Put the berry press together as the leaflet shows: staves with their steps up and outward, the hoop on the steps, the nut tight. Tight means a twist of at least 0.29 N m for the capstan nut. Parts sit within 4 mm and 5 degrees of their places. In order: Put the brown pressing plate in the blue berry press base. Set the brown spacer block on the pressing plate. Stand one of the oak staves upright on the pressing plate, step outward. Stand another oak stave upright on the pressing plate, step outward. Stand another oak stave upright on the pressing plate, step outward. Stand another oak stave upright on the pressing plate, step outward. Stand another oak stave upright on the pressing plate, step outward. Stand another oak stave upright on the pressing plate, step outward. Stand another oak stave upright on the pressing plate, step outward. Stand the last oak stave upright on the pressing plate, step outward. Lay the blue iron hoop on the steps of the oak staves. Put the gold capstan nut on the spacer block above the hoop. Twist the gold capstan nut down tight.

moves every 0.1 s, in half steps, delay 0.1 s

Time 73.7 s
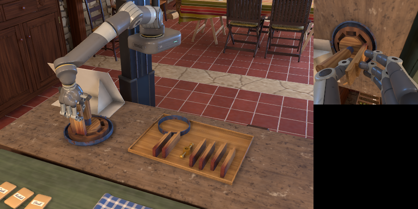C529 R397692579496597523460520411012t500456677i530504674m500491665r470504674e466587625

Rt500514496m500492494
Rt500516496
Rt500517496
Rt500518496
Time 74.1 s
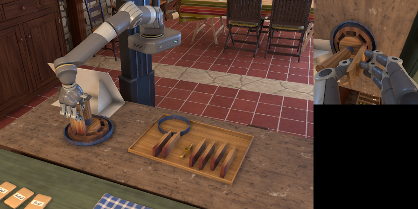C529 R397692579496597523460520411011t500458676i530504674m500493665r470504674e466587625

hold
hold
R502498499501500506500
R502500499503500510500
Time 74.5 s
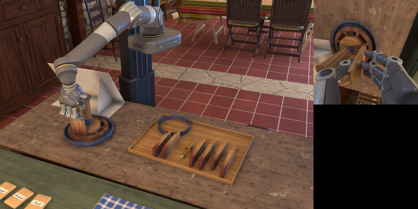C529 R397692579496597523460519411011t500460676i530504674m500494665r470504674e467587625

R504500500502500513500
R504500500503500514500
R504498498504500516500
R504500498503500514500
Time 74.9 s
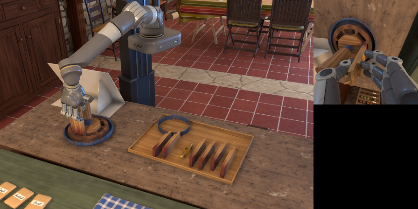C529 R398693579488596524458517411011t500460676i530504674m500494665r470504674e472587624

R502504499
R499508503
R500508500
R502508499
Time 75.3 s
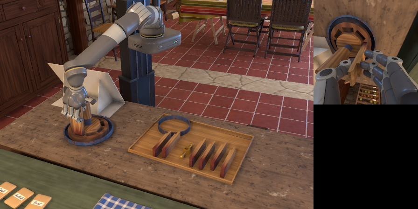C529 R398694579482595525457515411011t500460676i530504674m500494665r470504674e476588623

R504504498
R504502500
R506500499
R505502497
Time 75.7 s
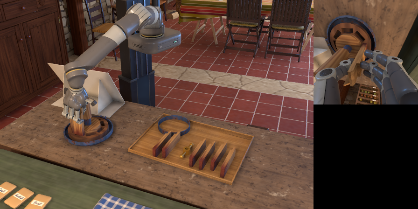C529 R399695578482595525457515411011t500460676i530504674m500494665r470504674e476588623

R498504501498500496500
R490508507496500491500
R487510509493500490500
R488512508494500492500
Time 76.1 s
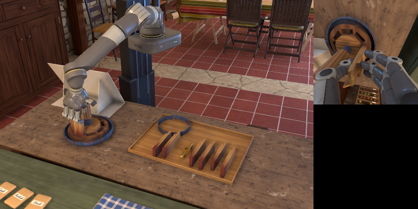C529 R398696579485596523458515411011t500460676i530504674m500494665r470504674e472588623

R492512506495500494500
R494510505497500495500
R497504504498500496500
hold
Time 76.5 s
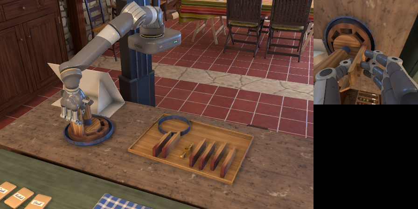C529 R396698580490597520458514410011t500460676i530504674m500494665r470504674e469587624

R500504500
hold
Rt500492500m500506505
Rt500487500m500510506
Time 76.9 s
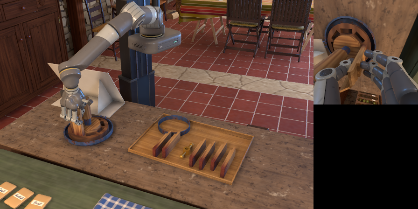C529 R396698580490598520458514410011t500460676i530504674m500494665r470504674e469588624

Rt500483499m500511506
Rt500488499m500509505
Rt500499500m500503503
Rt500506501m500500502
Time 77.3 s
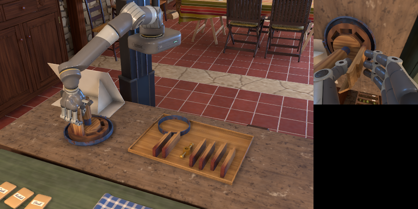C529 R396699580490598520458514410037t500445675i530504674m500505672r470504674e469588624

Rt500508501m500499501
Rm500499501
hold
Rm500499500
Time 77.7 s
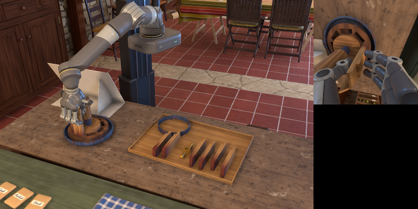C529 R396699580490598520458514410030t500452676i530504674m500505674r470504674e469588624

hold
hold
R501484502
R501464502
R504444500
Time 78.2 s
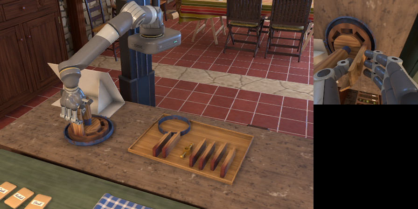C529 R396695580490598520458514410028t500453676i530504674m500504674r470504674e470585625

R510434497499502498500
R528438488495506498500
R547450478492510497500
R572472469490516494500
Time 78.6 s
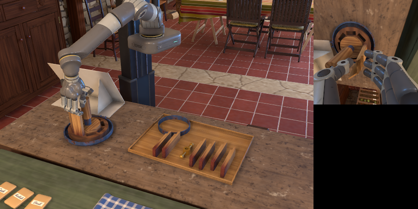C529 R402682578492598516455511411028t500453676i530504674m500504674r470504674e474575627

R589492460487522491500e547478504
R602506453484524490500e550482502
R610514452481524489500e549480504
R610514452482526487500e547486504
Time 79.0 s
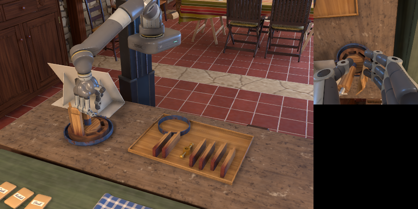C529 R421683569500600506442505419028t500453676i530504674m500504674r470504674e482572628

R610516452482526487500
R610516452484526486500
R612516451483524484500
R610516452483524484500
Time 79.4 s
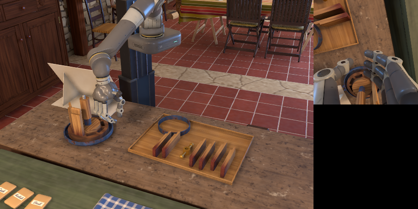C529 R449686557512599491426502433028t500453676i530504674m500504674r470504674e494569629

R610516452485526483500
R609516450485524483500
R612518451484524481500e539504503
R610516452486524480500
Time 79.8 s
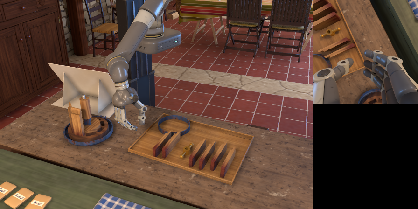C529 R474690546521595477415506447028t500453676i530504674m500504674r470504674e503569630

R610516452486524480500
R610518452487524479500
R612518451487522478500
R611516449487522478500
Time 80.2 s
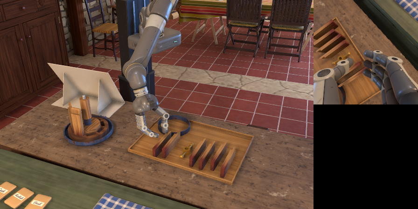C529 R499694535531588464409516462028t500453676i530504674m500504674r470504674e510572630

R609518450488522477500
R605522454488520477500e529532495
R596528459489518479500e526536494
R576534464492514484500
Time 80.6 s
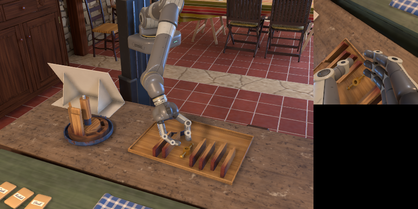C529 R522699525539579453408530475028t500453676i530504674m500504674r470504674e516579629

R554542473494510487500
R530544485494506492500
R511540495496504497500
R502522499
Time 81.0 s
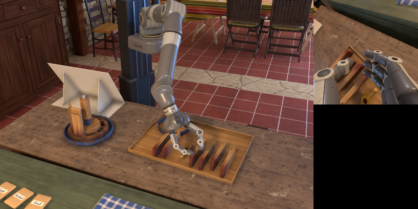C529 R530708521541576449409535479028t500453676i530504674m500504674r470504674e517587626

R500508500
hold
hold
R500512500
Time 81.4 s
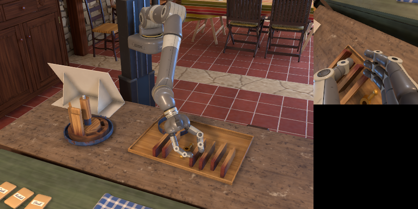C529 R530709521540575448409535479028t500453676i530504674m500504674r470504674e517588626

R500526500
R499538498
R500540500
R502534504
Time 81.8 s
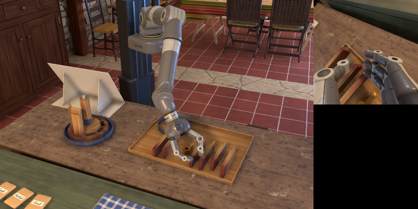C529 R530715521540576448409535479028t500453676i530504674m500504674r470504674e516592625

R504526507
R509512513
R512504523
R518500531
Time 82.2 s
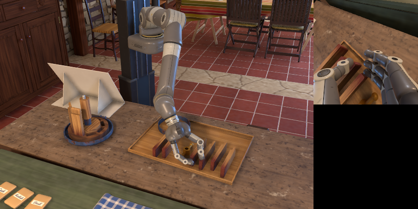C529 R532720524540575448409535479028t500453676i530504674m500504674r470504674e517594625

R521498537r500499500
R521498534
R516500528
R510500515
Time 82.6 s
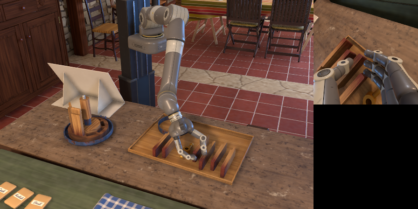C529 R536719531540575448409535479028t500453676i530504674m500504674r470504674e521590627

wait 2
Rr500501500
hold
Rr500501500
R500498500r500499500
R500484500r500499500
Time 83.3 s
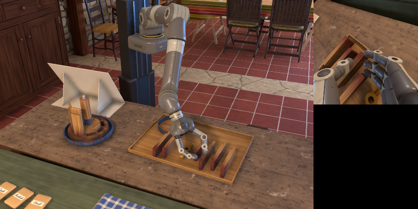C529 R536719532540575448409535479028t500453676i530504674m500504674r470505674e521590627

R500470504501502502500
R506460517505506502500
R513458534510512502500
R520462553516520505500
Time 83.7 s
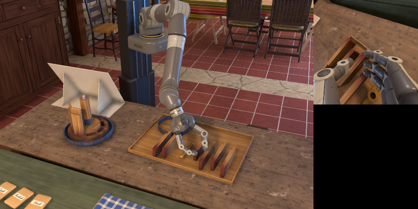C529 R537713534538577449408535483028t500453676i530504674m500504674r470504674e523581631

R524468566521528507500
R524478566520528508500
R522488561517524507500e518456531
R521492555517522507500e512462528
